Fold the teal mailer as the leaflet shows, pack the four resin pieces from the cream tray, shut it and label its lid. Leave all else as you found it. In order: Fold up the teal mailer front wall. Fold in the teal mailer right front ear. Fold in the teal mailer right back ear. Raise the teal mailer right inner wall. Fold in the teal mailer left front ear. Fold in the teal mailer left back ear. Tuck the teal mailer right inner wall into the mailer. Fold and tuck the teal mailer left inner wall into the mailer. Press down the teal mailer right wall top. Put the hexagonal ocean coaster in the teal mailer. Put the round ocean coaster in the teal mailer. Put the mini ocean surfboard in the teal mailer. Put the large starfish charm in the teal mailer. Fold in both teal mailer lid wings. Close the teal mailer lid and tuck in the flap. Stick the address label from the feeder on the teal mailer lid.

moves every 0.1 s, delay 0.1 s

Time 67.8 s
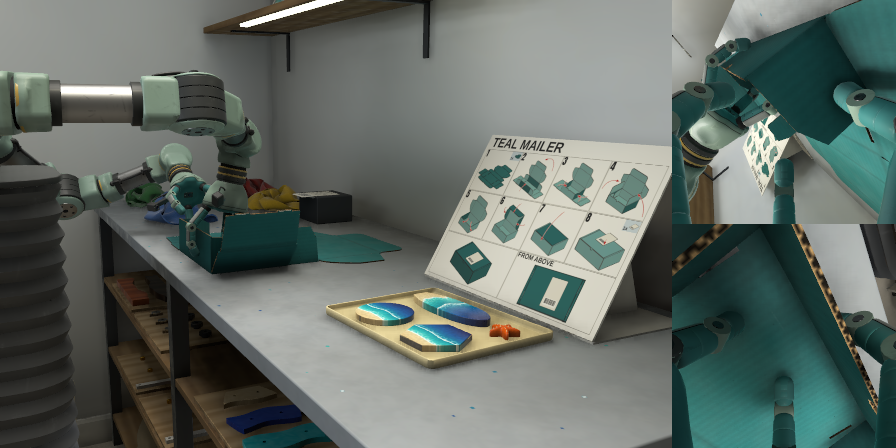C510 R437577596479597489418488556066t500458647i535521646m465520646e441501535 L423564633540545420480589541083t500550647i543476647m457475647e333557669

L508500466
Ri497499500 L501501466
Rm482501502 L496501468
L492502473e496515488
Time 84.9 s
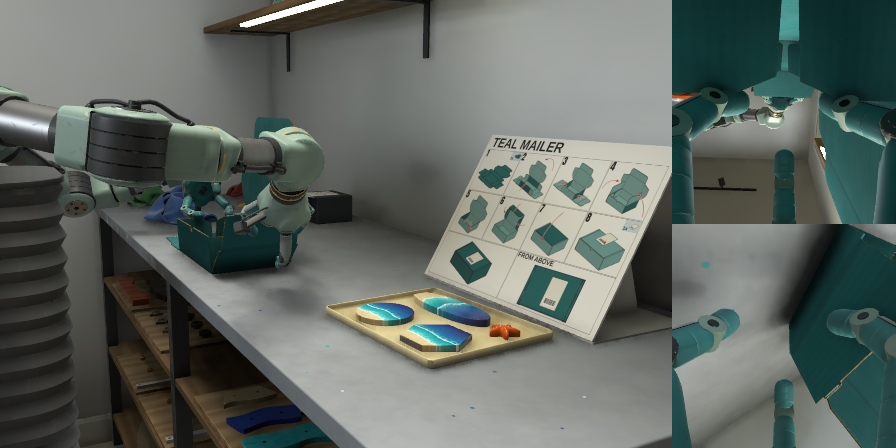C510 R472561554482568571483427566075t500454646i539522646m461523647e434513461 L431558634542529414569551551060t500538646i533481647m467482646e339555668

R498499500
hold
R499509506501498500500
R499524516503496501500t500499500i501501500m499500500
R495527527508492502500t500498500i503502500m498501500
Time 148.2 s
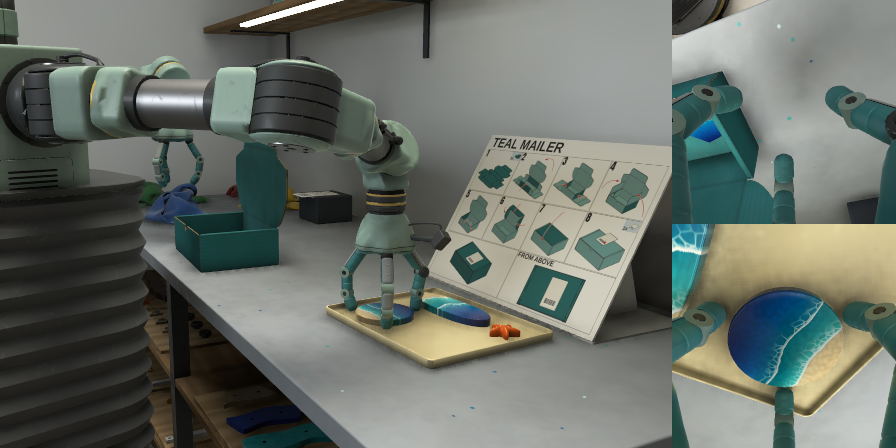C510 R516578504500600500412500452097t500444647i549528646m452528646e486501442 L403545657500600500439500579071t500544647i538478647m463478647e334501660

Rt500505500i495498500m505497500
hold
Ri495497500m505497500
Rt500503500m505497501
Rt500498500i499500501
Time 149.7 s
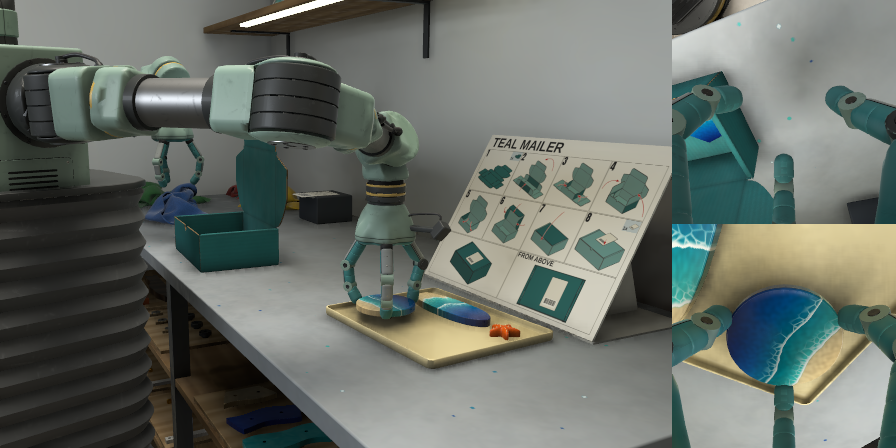C510 R516570504500600500412500452085t500449647i545526646m459524646e485499441 L404545657500600500439500579071t500544647i538478647m463478647e334501660

R498475500
hold
hold
hold
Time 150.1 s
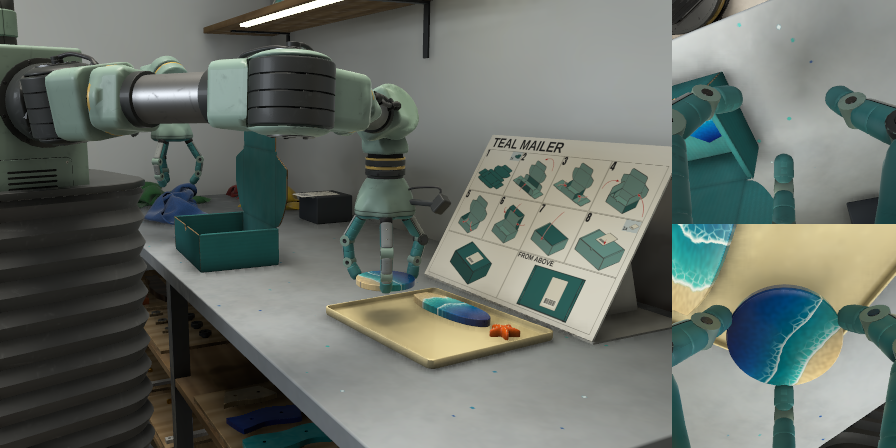C510 R516565504500600500412500452085t500449647i545526646m459524646e485498441 L403545657501600500439500579071t500544647i538478647m463478647e334501660

hold
R489480510500501500500
R478464521500503500500
R465457535500505499500i485492499
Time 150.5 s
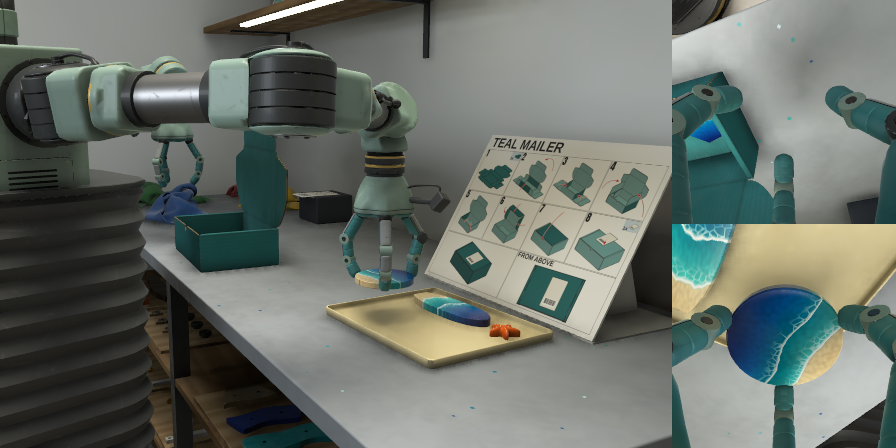C510 R515562505500600500412500453085t500449647i545526646m459524646e485498441 L404545657500600500439500579071t500544647i538478647m463478647e334501660

R456463542499508500500
R450476548499509500500
R448486550500510500500e518491543
R447494551500510500500e518492547
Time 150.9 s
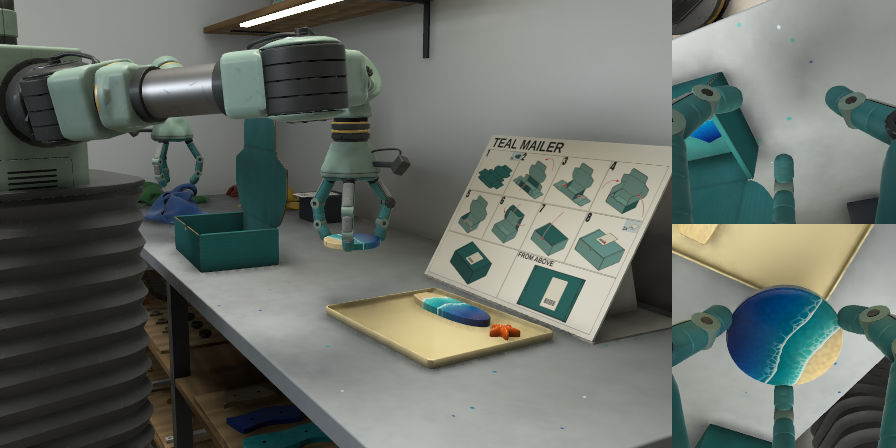C510 R500551521500600499408500461085t500449647i545527646m459524646e490493451 L403545657500600500439500579071t500544647i538478647m463478647e334501660

R446496551501510500500
R446498551500510501500
R445497552500510501500
R446498552500510501500
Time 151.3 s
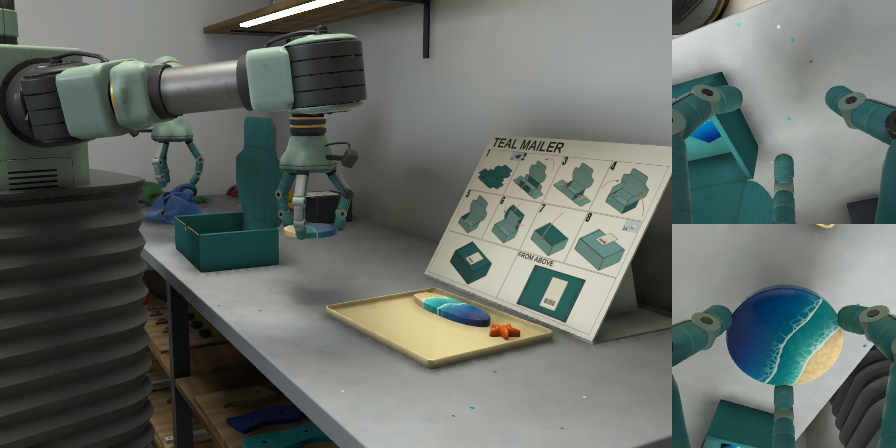C510 R483551537500600499404500472085t500449647i545527647m459524646e495491468 L403545657500600500439500579071t500544647i538478647m463478647e334501660

R446498552501510500500
R447498552501510500500m514494498
R448497553501510500500
R451497555501510501500
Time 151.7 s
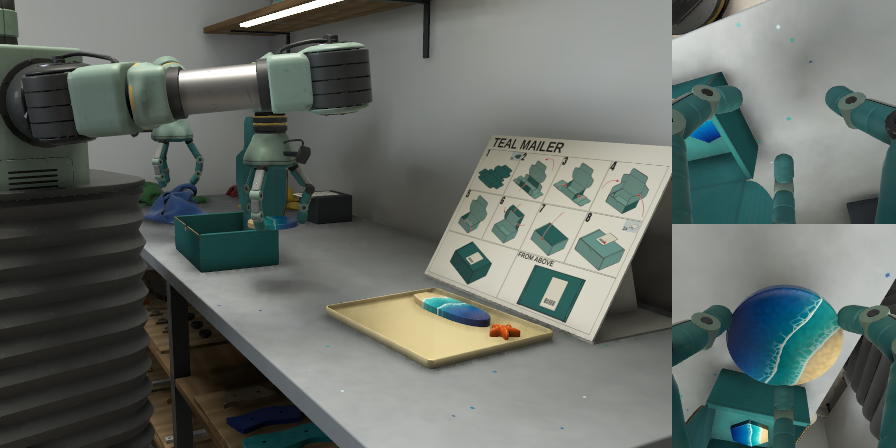C510 R466550554501600500402501482085t500449647i545527647m459524646e497492492 L403545657500600500439500579071t500544647i538478647m463478647e334501660

R456498559500510501500
R462498562500508501500
R467499565500506500500
R471499567501504500500
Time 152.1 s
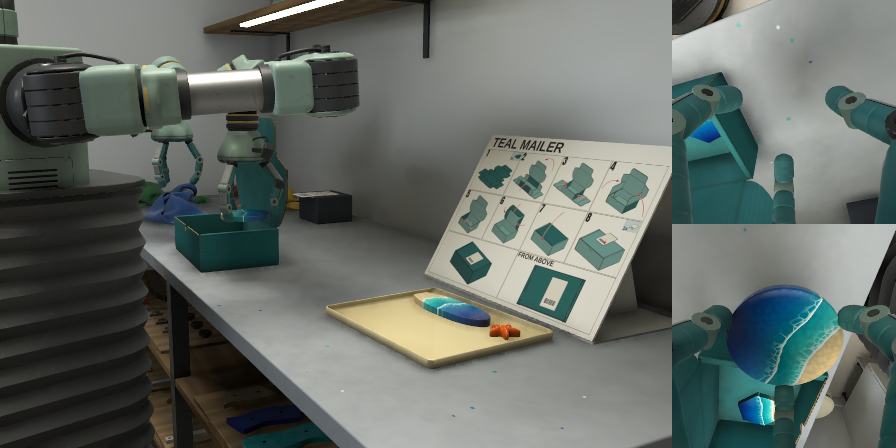C510 R453550574500600499400500492085t500449647i545527647m459524646e492493516 L403545657500600500439500579071t500544647i538478647m463478647e334501660

R473502567
R476513562
R479528553
R486547535
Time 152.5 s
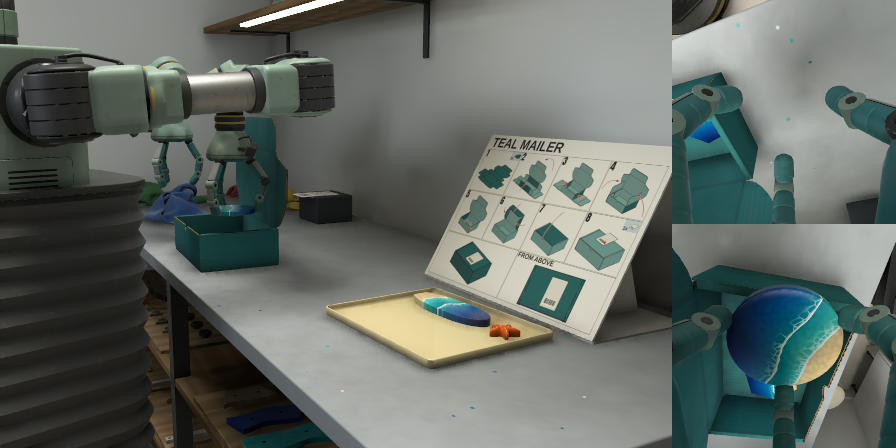C510 R446552593500600499400500494085t500449647i545527647m459524646e485494532 L403545657501600500439500579071t500544647i538478647m463478647e334501660

R493559518
R498558505
R500549499
R500535498
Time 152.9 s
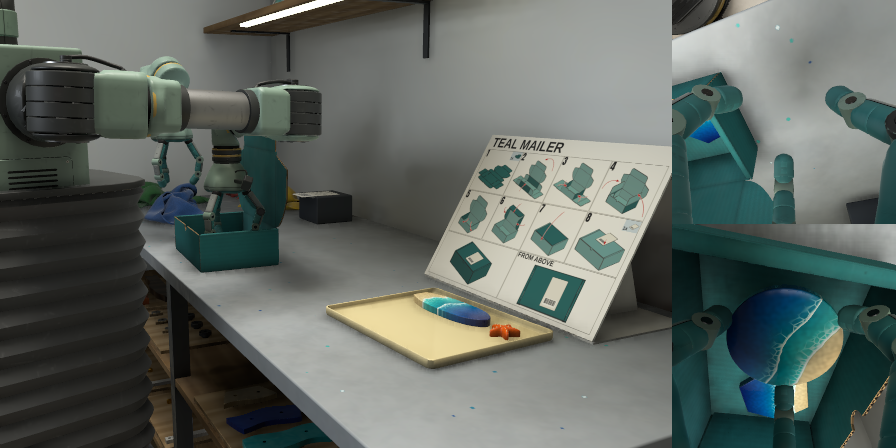C510 R443572600500600499400500494085t500449647i545527647m459524646e480507540 L403545657501600500439500579071t500544647i538478647m463478647e334501660

R500524498
R500513498
hold
hold
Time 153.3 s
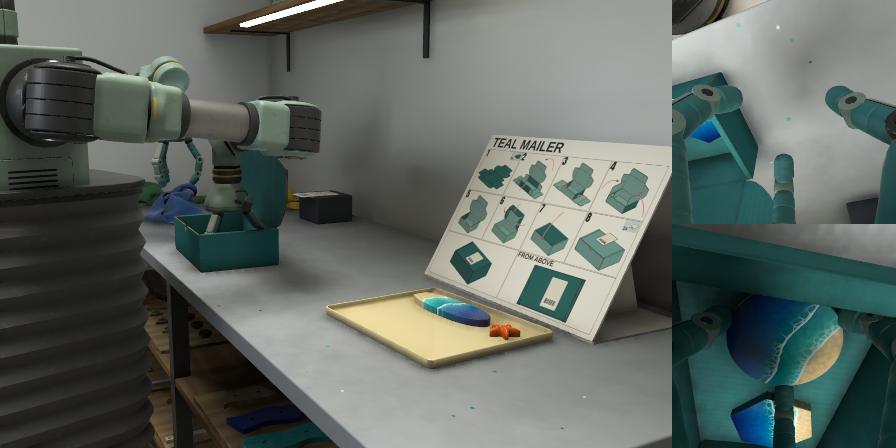C510 R443578600500600500400500494085t500449647i545527647m459524646e479512540 L403545657501600500439500579071t500544647i538478647m463478647e334501660

hold
Rt500505500i492496500m507497500
Rt500499500i500499500m501500500
Rt500498500i501501500m499501500
R499500499t500497500i502501500m498501500
Rt500497500i503502500m497502500
Rt500496500i503502500m496502500
Rt500498500i504503500
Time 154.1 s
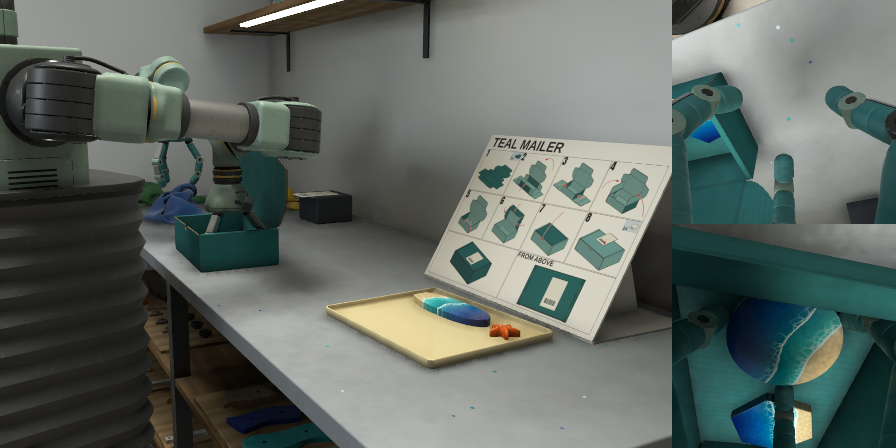C510 R443578600500600500400500494091t500445647i547528646m457525646e479512540 L403545657501600500439500579071t500544647i538478647m463478647e334501660

Rm496502500
Rm496502500
Ri503502500m497502500
R500495498
R500488498
